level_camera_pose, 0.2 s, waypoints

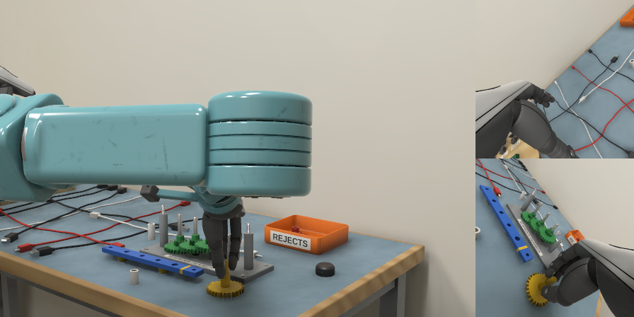R -23 331 936, 2 100 7, 27 -8 96, 16, tips 15 31 124, 24 61 126, 7 63 125. L -449 170 1288, 0 100 0, -62 0 -78, 96, tips 15 12 123, 21 -106 124, 4 -106 125. Base. Camera 375, 0 17 98, 100 1 0
R494583484502600507527492596016t500500500i500500500m500500500 L388542572500600500438500422096t500500500i500500500m500500500 B500500500

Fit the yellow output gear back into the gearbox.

R494586484502600507527492596008t500503500i500494500m500495500
